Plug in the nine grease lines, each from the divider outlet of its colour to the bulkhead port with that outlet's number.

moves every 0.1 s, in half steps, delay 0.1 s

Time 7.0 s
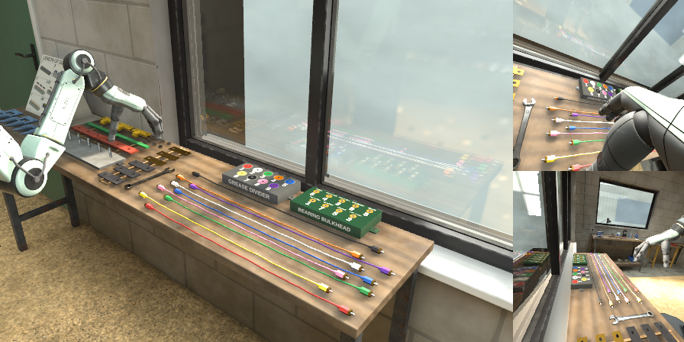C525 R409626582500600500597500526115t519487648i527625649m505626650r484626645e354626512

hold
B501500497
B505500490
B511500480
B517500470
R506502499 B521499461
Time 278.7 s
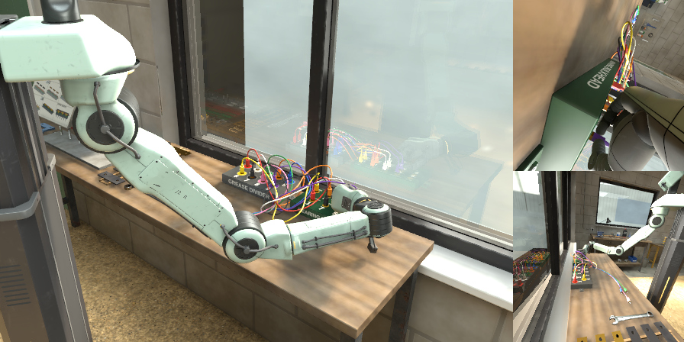C525 R580670559549525583414502551000t521542629i525567631m508555575r486551567e495651479

R503522500
R503524500
R504526498t507531478i507470476
R504528498
R504524498
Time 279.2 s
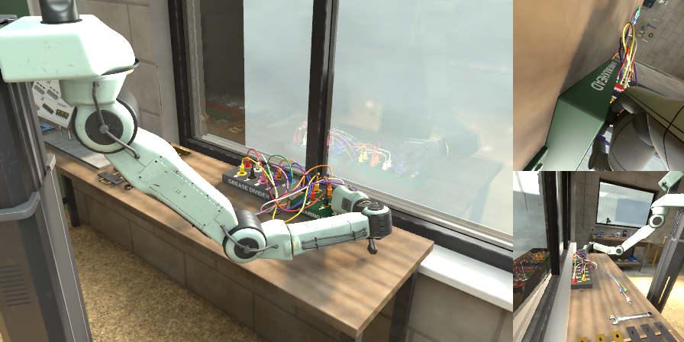C525 R580672559549525583414502551000t520542629i525568631m508555575r486551567e495650479

R506526499
hold
hold
R502516501
R500506500
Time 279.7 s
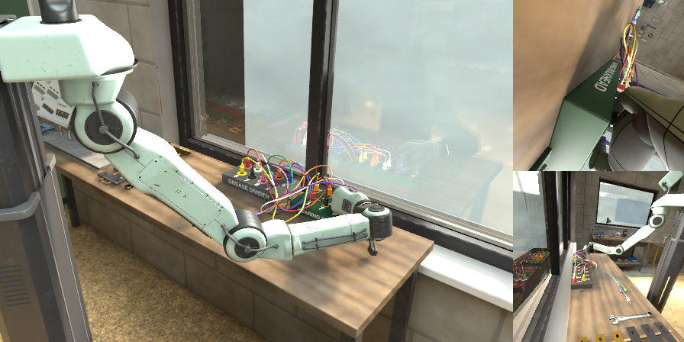C525 R580672559549525583414502550000t520543629i524569632m508555575r486551567e496650479

R500500500
R500496500
R500496500
Rt506529480i507470478
hold
Rt506531478i507469476
R500500500
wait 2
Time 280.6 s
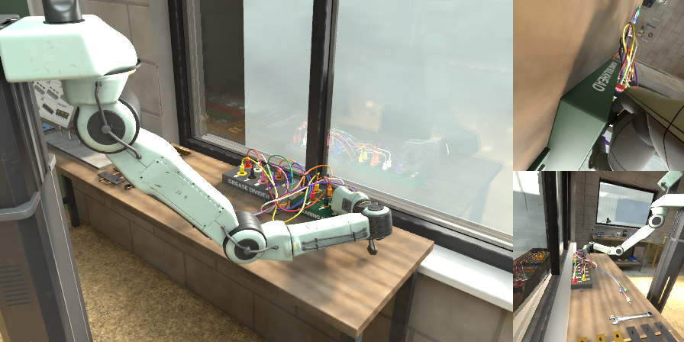C525 R580672559549526583414501551000t521543629i525568632m508555575r486551567e495651479

hold
Rt505527482i506473480
R499498502t502512494i502487493
Rt500499500i500499500
Ri500501500
Rt500499500
Ri500502500
Rt500498500i500503500
Rt500494500i499507500m500499503r500499502
Rt501490501i499510499m500499507r500499506
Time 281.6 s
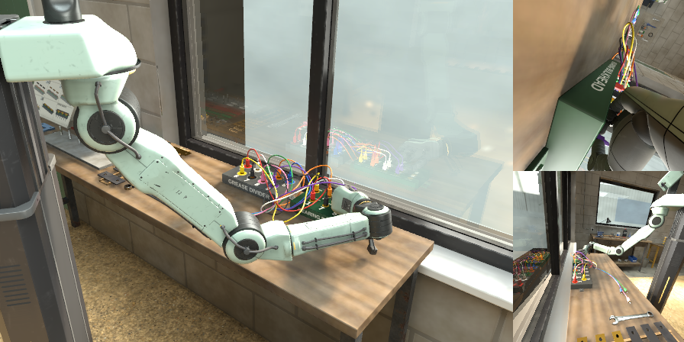C525 R580672559549526583414502551004t521540629i524571632m508554575r486551567e495651479

Rt501493500i499506499r500499506
Rt501499499m499500507r500499507
Rm499500507r500499506
Rm500499506r500499505
R498500499t500501500m500499504r500499504
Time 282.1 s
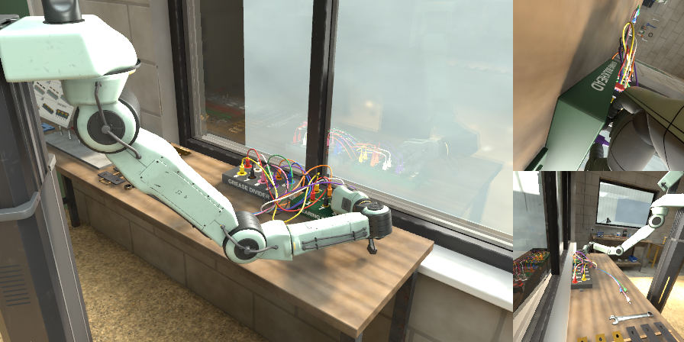C525 R580672559549526583414502551013t522534629i523578631m508553585r486549576e495651479

R498500496
R491496486m500500501
R483492473
R471480462498500503500
R460468456494498505500
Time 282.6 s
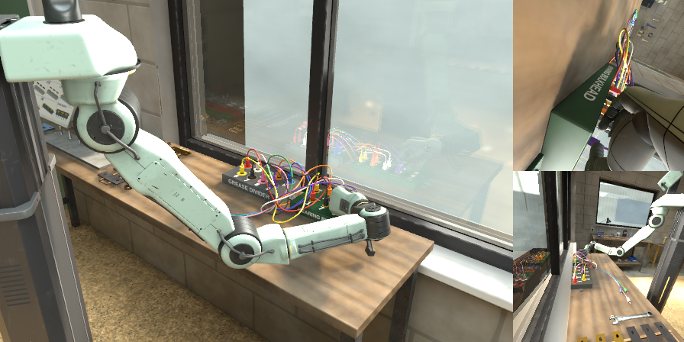C525 R578671556549526583414502551012t522535629i523578631m508552589r486548580e492653477

R451456462489500509500
R444448474483502513500
R439446483482504514500
R431452492481508516500
R426458503480514518500
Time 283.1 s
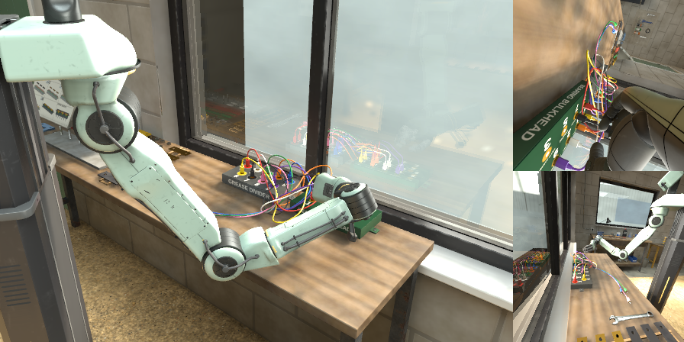C525 R564659547548540578415500553012t522535629i523578631m508552589r486548580e483659474

R421462510478516516500
R412470515479520519500
R405476522479526522500
R397482526478530524500
R387488529478534526500
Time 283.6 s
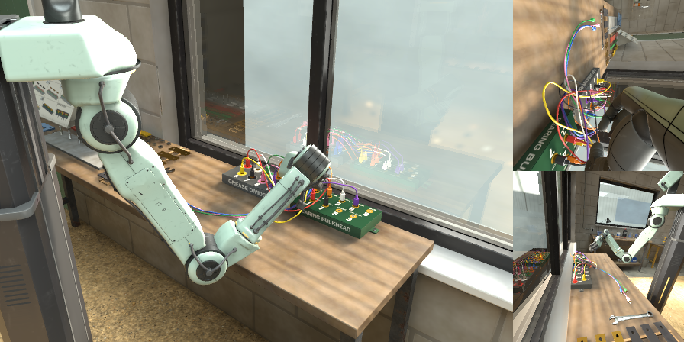C525 R541651549552563558427498568012t522535629i523578631m508552589r486548580e472665477

R384494534479536529500
R389498538482536529500
R394502537484536528500
R394508537488536531500
R396510538489536532500
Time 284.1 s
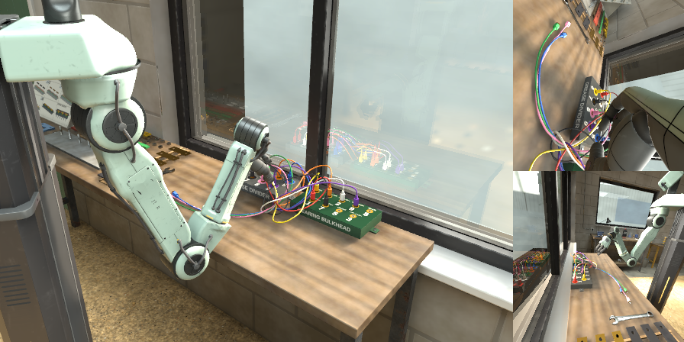C525 R507651558546586523458498591012t522535629i523578631m508552589r486548580e459668485

R398512542492538531500
R397514544495538531500
R394518544496538532500
R393522546499540536500
R390524549501542536500
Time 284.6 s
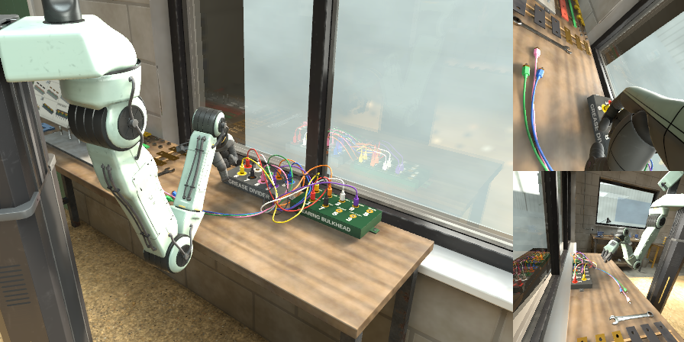C525 R477656569523597504495497600012t522535629i523578631m508552589r486548580e447669492

R391526552504542535500
R392532553507542535500
R395534552510540534500
R398538552511538533500
R405542552514536532500
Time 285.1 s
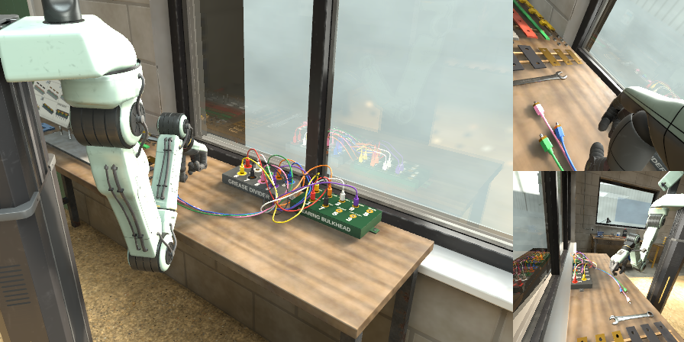C525 R446664583493600505535498594012t522535629i523578631m508552589r486548580e436670492

R419544547514530528500
R437544539512522524500
R456540533509514519500
R475534524507508515500
R487524515506504509500
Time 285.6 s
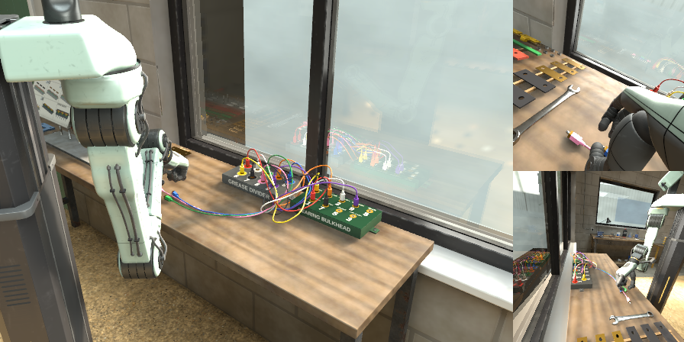C525 R427675595474595517555500583012t522535629i523578631m508552589r486548580e431672487

R496510505502502504500
hold
hold
R502500501
R494504505
R482512514500498500500
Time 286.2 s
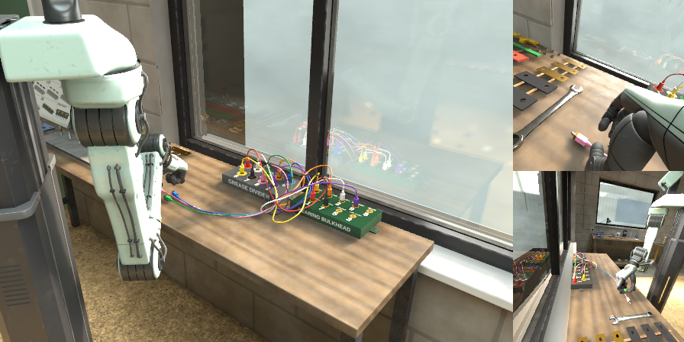C525 R425677596471594519556500583012t522535629i523578631m508552589r486548580e431672485

R477520518
R479526515501498498500
R486528509
R493522503
R497512500
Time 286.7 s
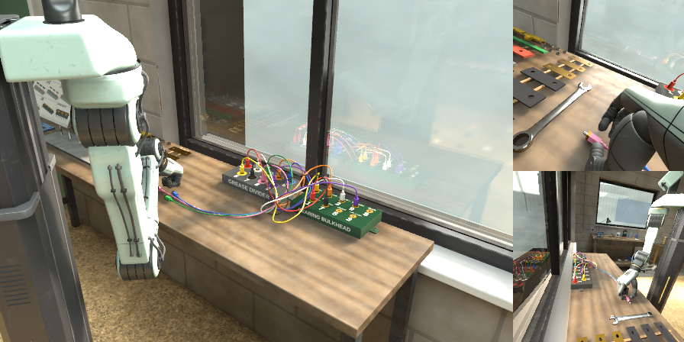C525 R421683599472594519555500584012t522535629i523578631m508552589r486548580e430672486

R500506500
hold
hold
hold
Rt500503500i500496500
Rt501504500i501495500
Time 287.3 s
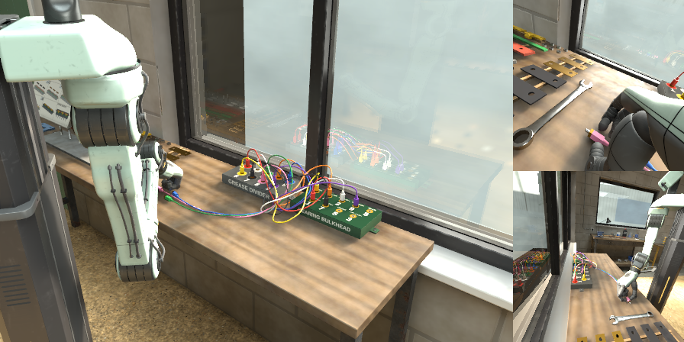C525 R420685600472594519555500584011t522535629i523578631m508552589r486548580e430672485

Ri501495500
Rt500503500i501495500
Ri501495500
Ri500495500
Rt500498500i500499499
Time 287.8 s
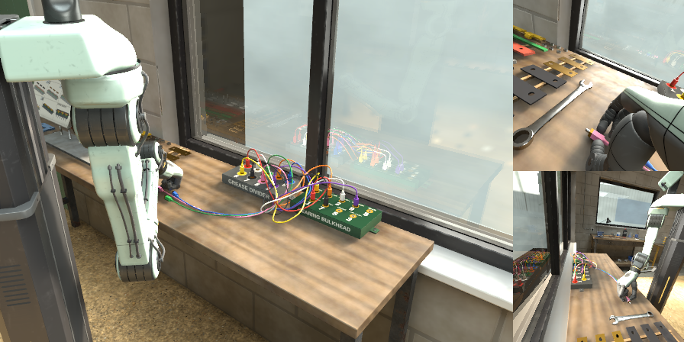C525 R420685600472594519555500584004t522539629i525571631m508552589r486548580e430672485

Rt500501498i500497497m500500498r500500498
Rt501505497i501495496m500500496r500500496
hold
R500498500t500503499i500498500m500500496r500500496
R500496500t500503499i500497500m500500496r500500497
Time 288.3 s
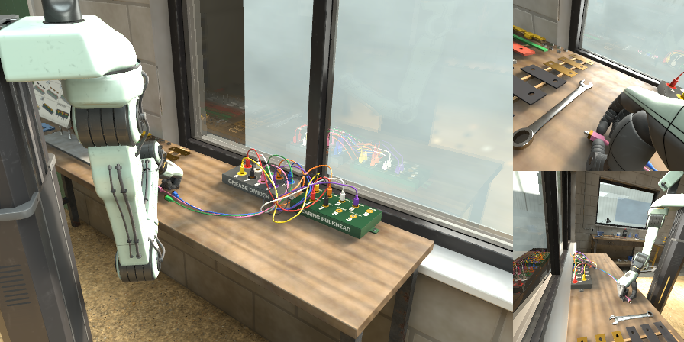C525 R420685600472594519555500584002t522540627i525568629m508552586r486548576e430672485

R500490500t500504499m500500496r500500497
R500486500t501505499i501495499m500500496r500501497
R500480500t501506498i501494498m500500496r500501497
R500472500t501506498r500501497
R500474500t501504499i501496498m500501497r500501497
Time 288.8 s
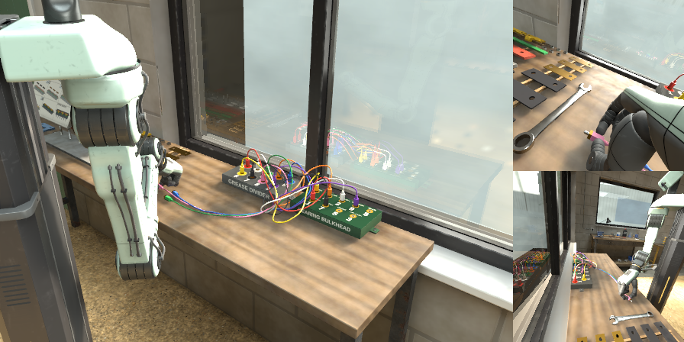C525 R420681600472594519555500584001t522540628i525568631m508553579r486549571e430672486

Rt500503499r500501498
R500498500m500501500
Rr500501500
Rr500500501
R502488497500496500500t501506498i501495497m500500501
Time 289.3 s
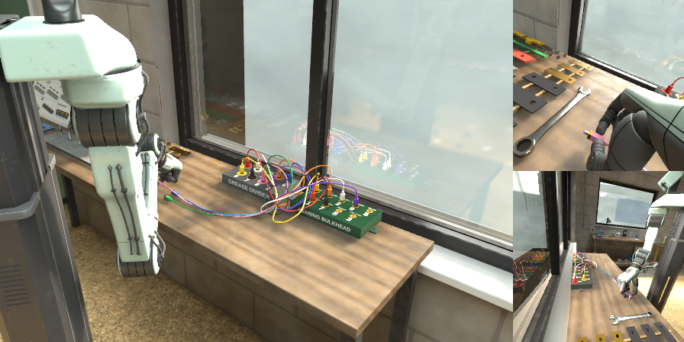C525 R420679600472594519555500584001t522540628i525568631m508554578r486551569e430671488

R509470491498488499500t501509496i501492495
R522452484497482493500t501510496i501491495m500500499r500501499
R540444475495476489500m500500498r500501498
R562442466493470483500t501511496i502489495
R585442458492464474500t502513494i503488493
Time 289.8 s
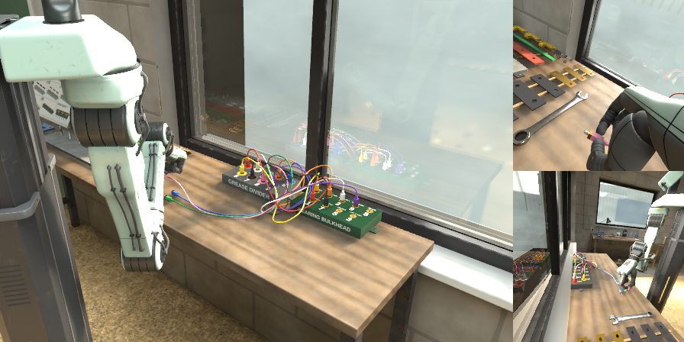C525 R427668595475596513541499591001t522541628i524568631m508554577r486551568e431670492

R601448452492462470500t502514493i503486492m500500499
R608458453492464467500t502515492i503485491
R611466452493466465500
R613468453496468465500t502516492i502484490m500500501r500500501
R615472455499468464500
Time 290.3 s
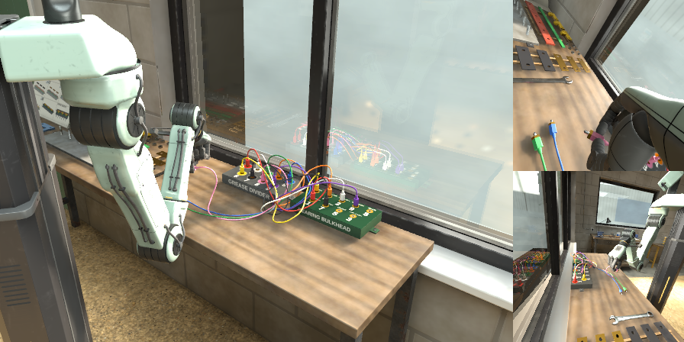C525 R456656582502600503508497600000t522541629i524568631m508554576r486551568e441668499

R616476456501468464500t503517491i504483489
R616478456504470464500
R616480456506470465500
R615480457507470466500r500500499
R617482459510470465500t502515492i503485490m500500499
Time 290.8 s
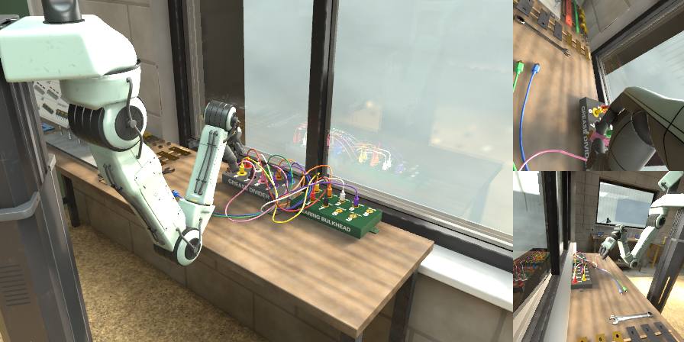C525 R490649570533594513476495597000t522542629i524568631m508554577r486551569e453667496

R618484460512472467500t502511494i503488493m500501498r500501498
R620484461514472468500t502510495i502489494
R621484462515470469500t501509496i499490494m500500499
R621486462517470470500t501510495i499489493
R623492463520472470500t502509495i501490494
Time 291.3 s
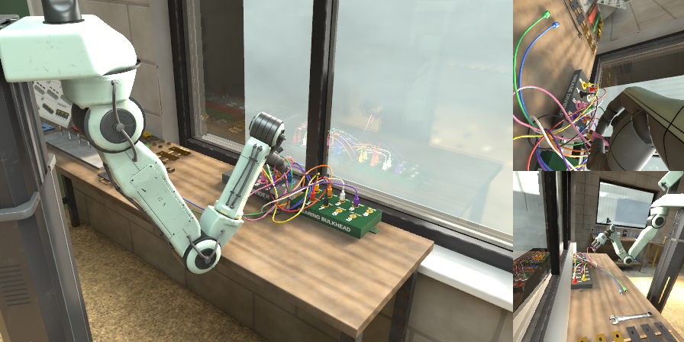C525 R523644560551577537448494585001t523541629i525568631m508554575r486552567e466665488

R625494464521472471500
R620500468520474472500
R614504472520476475500
R608512477520478475500t501512494i502488493m500500501r500499501
R597518482518482479500t501510495i501490494
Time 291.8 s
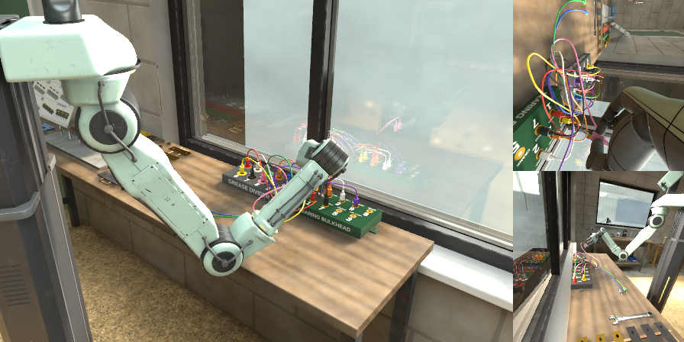C525 R557643553555554564426494567001t523541629i525567631m508554575r486552567e481660479

R588524485516486482500t501511495i501489494
R583532488516488482500t501514493i502487492
R572542496515492483500t502516492i503485491
R566548498513494485500t503518490i504483489
R555552503509496487500t503520489i504481488
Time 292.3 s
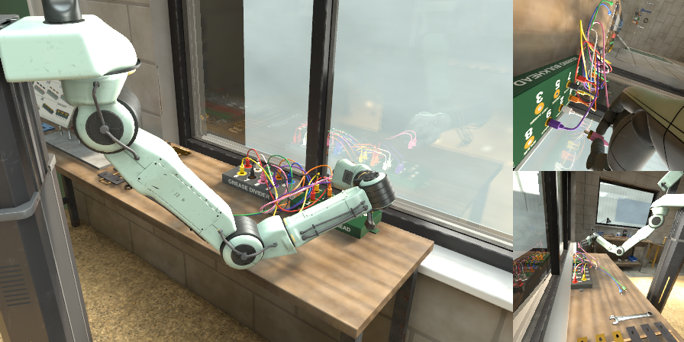C525 R580650550553533578418497557000t523541629i525567631m508554576r486551568e494652476

R542554506508500489500i503481487
R529548508504504491500
R515536506502504494500
R506520505
hold
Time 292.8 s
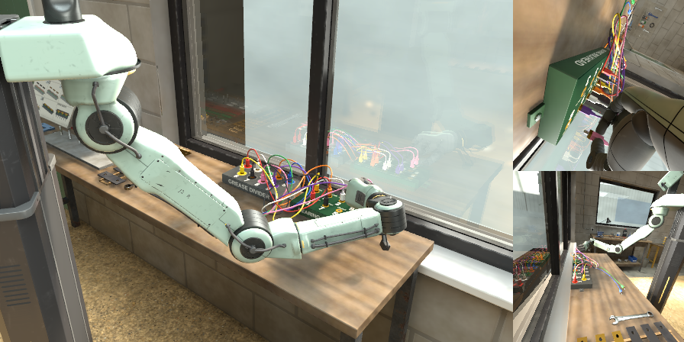C525 R589662551555524580417500556000t523541629i525567631m508554576r486551568e499648476

hold
hold
hold
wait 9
R500512500
R500526500497500500500
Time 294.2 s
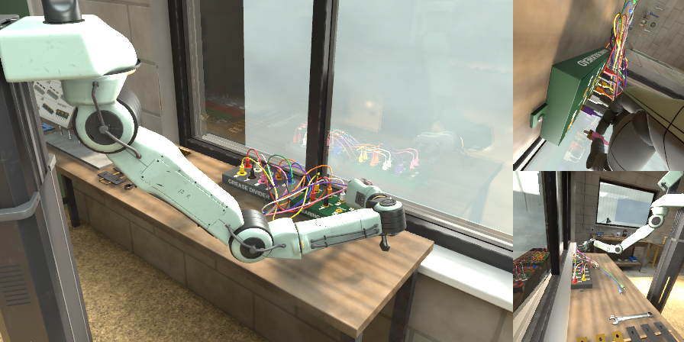C525 R589662552555524580418500557000t523541629i525567631m508554576r486551568e499648476

R500528500
R500520500
R500516500
R500512500
R500512500
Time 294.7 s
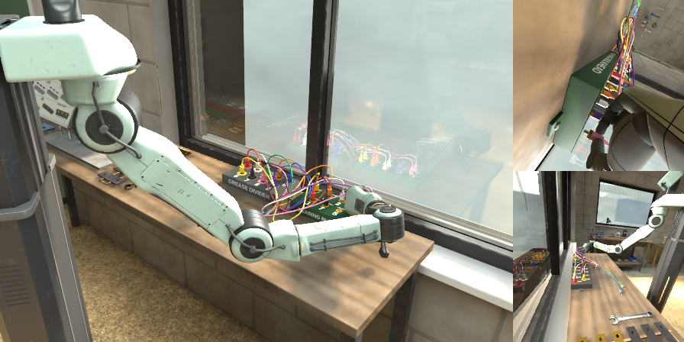C525 R589669552555525580418501557000t523541629i525567631m508554576r486551568e499648476

R500512500
hold
R500508500
hold
hold
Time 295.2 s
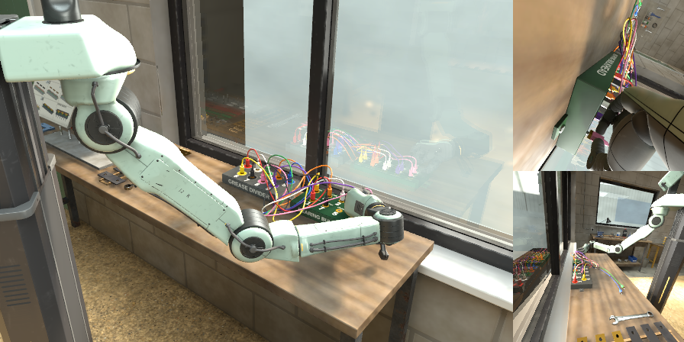C525 R589670552555525580418501557000t522541629i525568631m508554576r486551568e499648476

hold
Rt504523486i504478484
Rt505530481i506472478
R501508498t505531480i506471477
R501510498
R500512500
R503516500t506530479
R503520500
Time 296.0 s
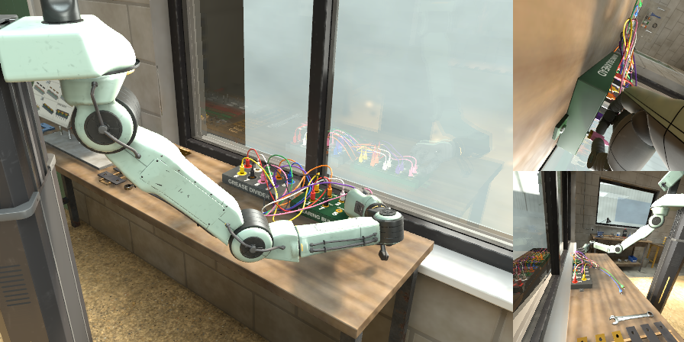C525 R589670551555524580418501557000t522542629i525568632m508554576r486551568e499648476

R503522500499502502500
R503524500
R503524500
R504524498
R506526499
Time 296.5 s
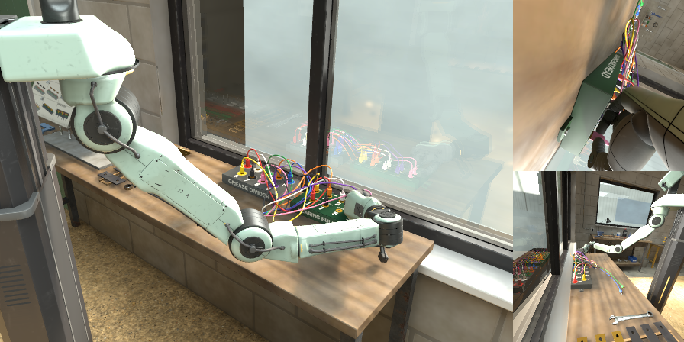C525 R589671551556524580418501557000t522543629i525568632m508554576r486551568e499648476

R506528499
hold
hold
R503516500
R500506500
R500500500
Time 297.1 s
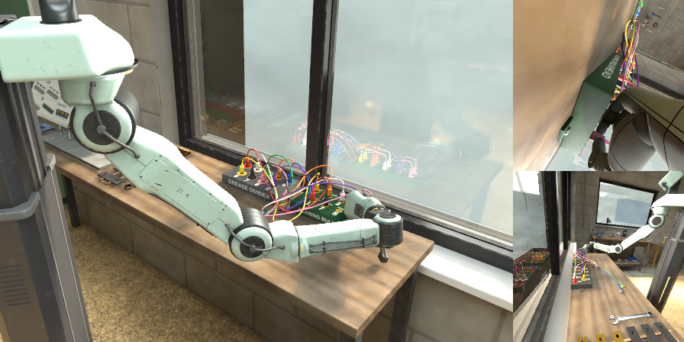C525 R589672551556525579418501557000t521543629i524569632m508554576r486551568e500647476

R500496500
R500496500
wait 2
Rt502516491i503483490
R498498499t499500500i500499500
Rt500499500i500501500
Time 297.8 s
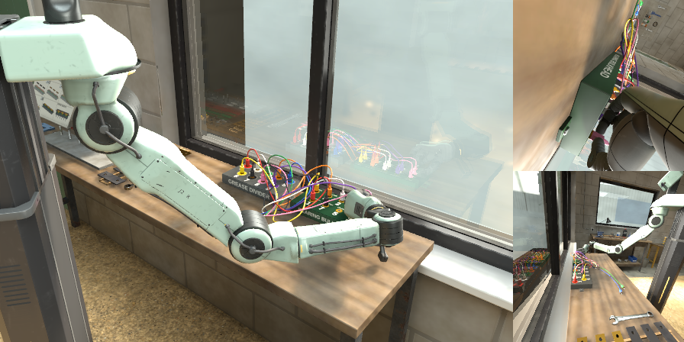C525 R589671551556525579418501557000t522543629i525568632m508554576r486551568e499648476

hold
R500500503t500499500i500501500
Rt500498500i500501500
Rt500495500i499506500m500500501r500500501
Rt500491500i499510498m500499506r500498505
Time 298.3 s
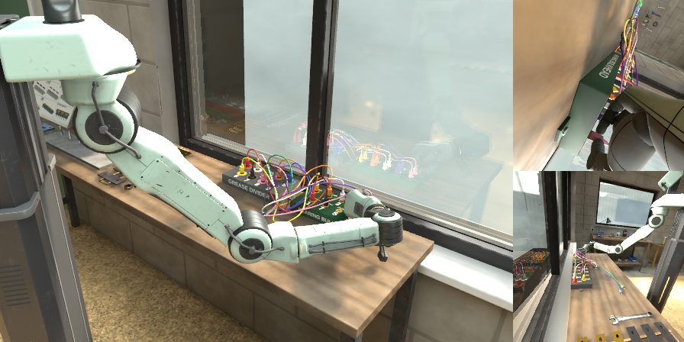C525 R589671551556525579418501557002t522541629i525570632m508554576r486551568e499648476

Rm500498509r500499506
Rt500497500i499505499m500498509r500499506
Rt500501500m500500507r500499506
Ri499501501m500500505r500499505
R500500500r500499504
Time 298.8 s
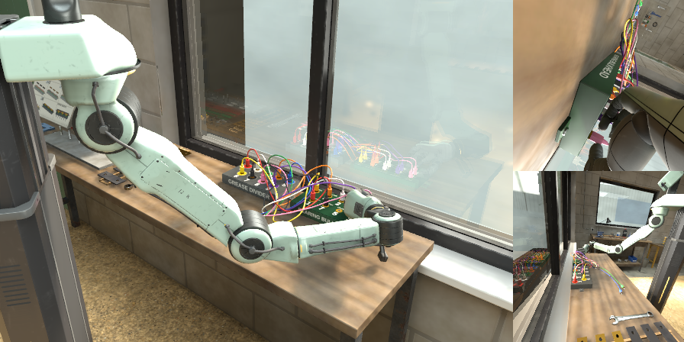C525 R589671551555525579418501557012t522534629i524578630m508552586r486550575e499648476

R498500499
R493498493
R485496479i500499500r500500501
R474486468498498503500
R462474460494498505500
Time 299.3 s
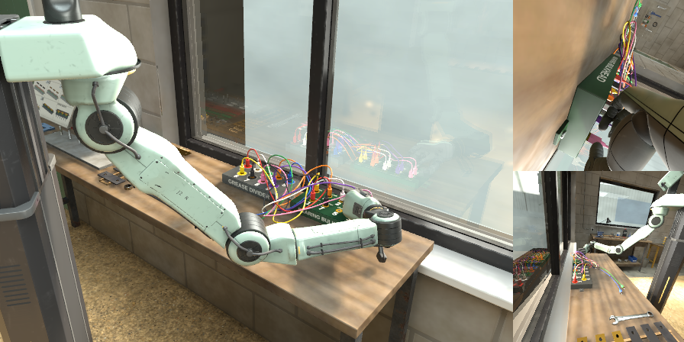C525 R587671549556525579418501557012t522535629i523579631m508552589r486549579e497650475

R451464465490500507500
R444456479486502509500
R443452490483504513500
R440454501481508516500
R432458512481512519500
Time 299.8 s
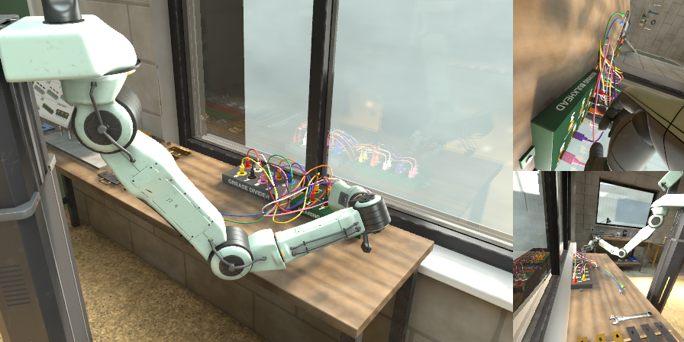C525 R574661541554538575419501559011t522535629i523578631m508552589r486549580e487657472

R425460518480516520500
R419464523479520522500
R412470530481526523500
R404476537481530526500
R399480538482534529500
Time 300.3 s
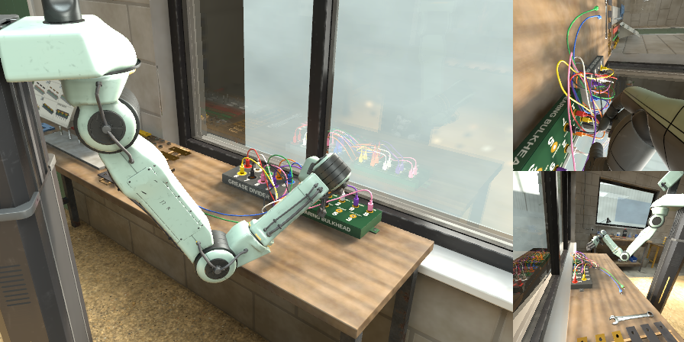C525 R553652546557562555431499573011t522535629i523578631m508552589r486549580e476663477

R395484540483536530500
R391490542484540533500
R387494544487542535500
R385500545490544535500
R387506544491544536500
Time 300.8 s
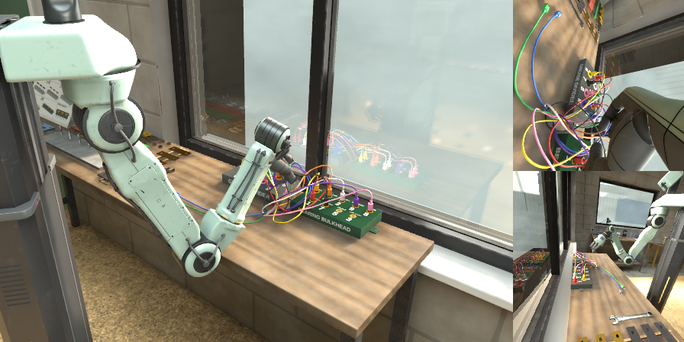C525 R526649554551582526459497591011t522535629i523578631m508552589r486549580e465666486

R389510543496544536500
R391514542497544538500
R389516541500544537500
R391520542504544535500
R393524541507542535500
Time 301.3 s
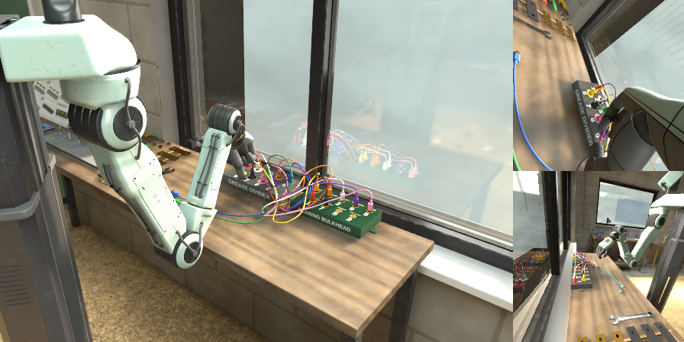C525 R491653566523597502507496600011t522535629i523578631m508552589r486549580e452668494

R395530540509542536500
R395536540511542535500
R396540538513540534500
R401544537515538531500
R413550535516534529500
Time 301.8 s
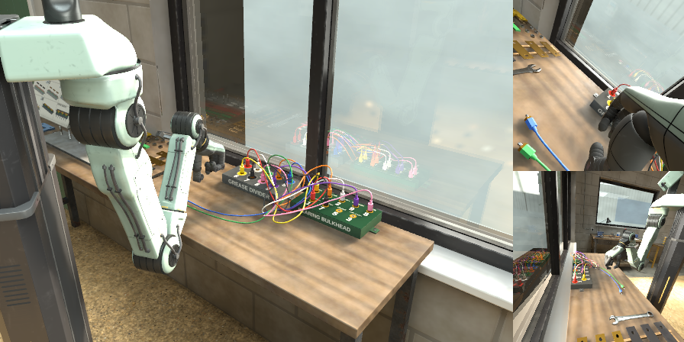C525 R463660577495600506543497590011t522535629i523578631m508552589r486549580e439671490

R432554529514526525500
R448552524510518520500
R465544517508510513500
R482536511506504509500
R494520505504502505500
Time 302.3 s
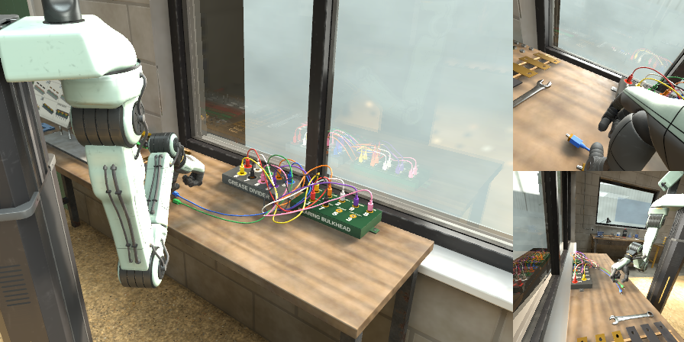C525 R441675586476595521565500576011t522535629i523578631m508552589r486549580e433673479

hold
R500500500
hold
hold
R494504505500498500500
R486508512502496501500
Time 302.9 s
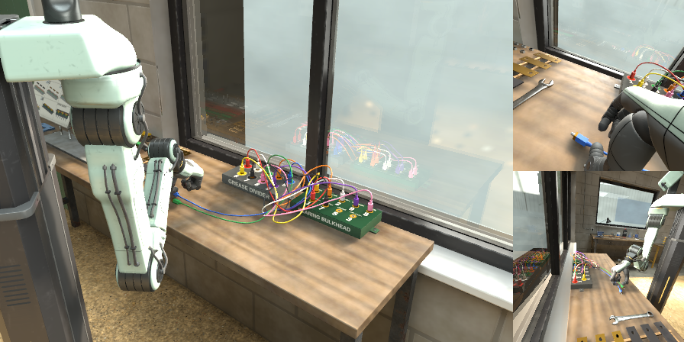C525 R440678587474594522566500575011t522535629i523578631m508552589r486549580e433673477

R481516516502494501500
R481522516500494500500
R486522512
R493520507500498500500
R496518502
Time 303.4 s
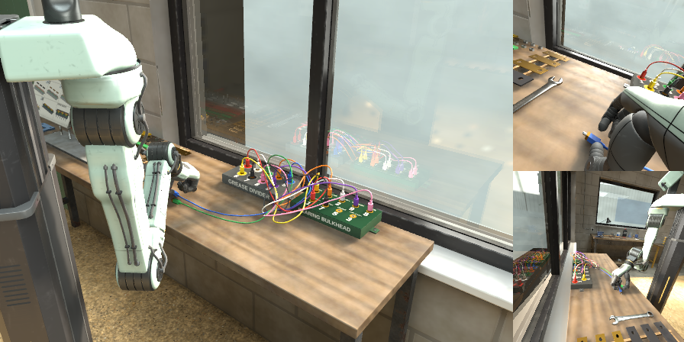C525 R436682590473594522563500578011t522535629i523578631m508552589r486549580e432673477

R497512500
R499506502
hold
hold
hold
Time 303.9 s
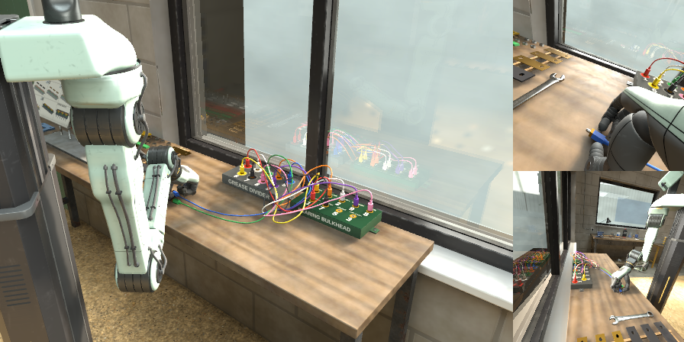C525 R435685591473594521562500578011t522535629i523578631m508552589r486549580e432673476

Rt500503500i500497500
Rt500504500i501495500
Rt500504500i501495500
Rt500503500i501495500
Ri500495500
Rt500502500i500495500
Rt500498499i500499499
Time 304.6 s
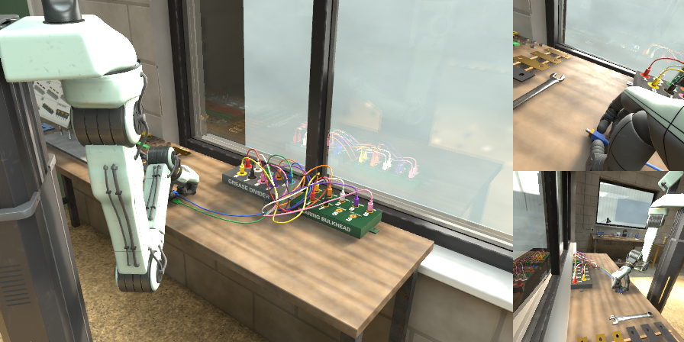C525 R435685591473594521562500578004t522539629i524571631m508552589r486549580e432673476

Rt500501498i500498498m500500499r500500499
Rm500500497r500500496
Rt500503499i500497499m500500496
R500498500i500497499m500500496r500500496
R500496500m500500497r500501497
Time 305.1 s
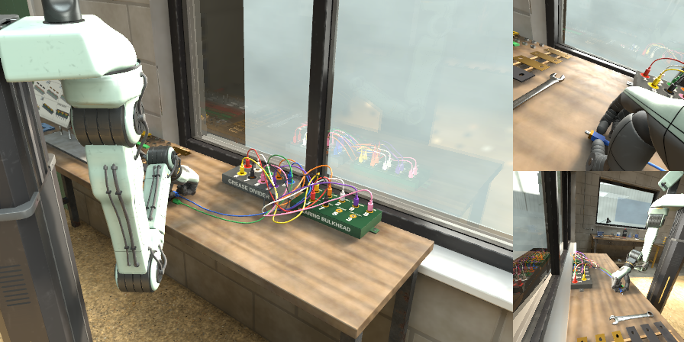C525 R435685591473594521562500578003t522539628i524569630m508552587r486549577e432673476

R500492500t500503499i500497499m500500497
R500486500m500501498r500501498
R500478500t501504499i501496499m500501497r500500498
R500472500t501505499i501495499r500500498
R500476500m500500497r500501497
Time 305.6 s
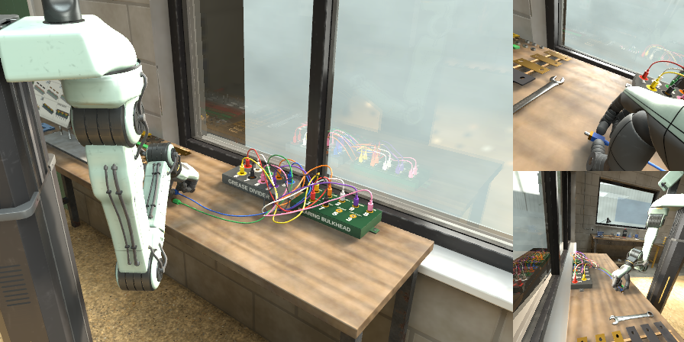C525 R435682591473594522562500578002t522540628i525568630m508553582r486550573e432673478

R500488500t500503499i500497498m500500497
Ri500497498
hold
hold
hold
hold
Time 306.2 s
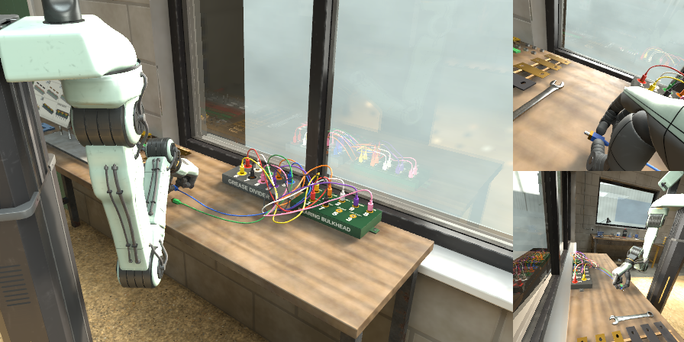C525 R435679591473594521562500578001t522540628i524568631m508553578r486551570e432673480

R508480496496492492500t501504499i501496498m500500501
R518460489493482483500t501507497i501493496
R534450480490472476500t501510496i502490495m500500499r500500499
R550448472488466472500m500501498
R570446462486462468500t501512494i502488493r500501498
